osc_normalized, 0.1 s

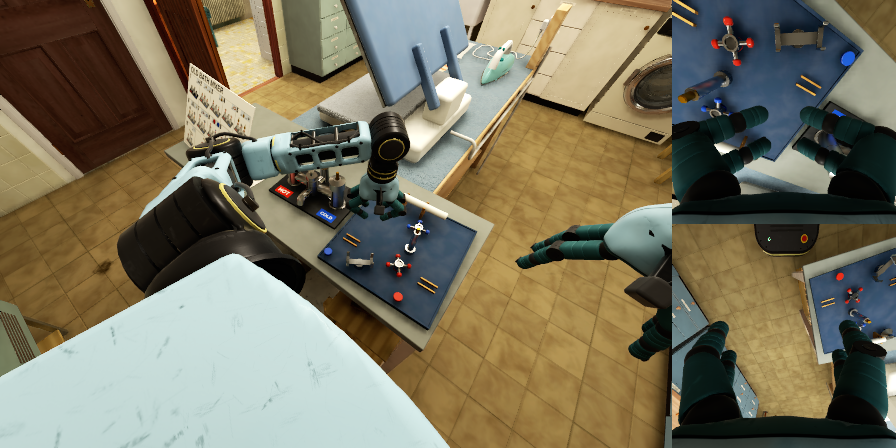R 411 -19 332, 0 0 -100, 0 100 0, 112, tips 19 -66 131, 19 66 131, -19 66 131, -19 -66 131. L 406 330 130, 0 1 -100, -73 68 1, 27, tips 19 21 109, 19 -22 109, -19 -21 109, -19 21 109. Base. Head 54 53. Camera 97 61 633, 35 48 -80, 81 -59 0

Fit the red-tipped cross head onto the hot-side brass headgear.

[0.000, 0.000, 0.000, 0.000, 0.000, 0.000, -1.00, 0.000, 0.000, 0.000, 0.000, 0.000, 0.000, 0.000, 0.000, 0.000, 0.000, 0.000, 0.000, 0.007, -0.122, -0.062, -0.003, -0.004, 0.009, 0.52, 0.000, 0.000, 0.000, 0.000, 0.000, 0.000, 0.000, 0.000, 0.000, 0.000, 0.000, 0.000, 0.000, 0.000, 0.000, 0.000, 0.000]
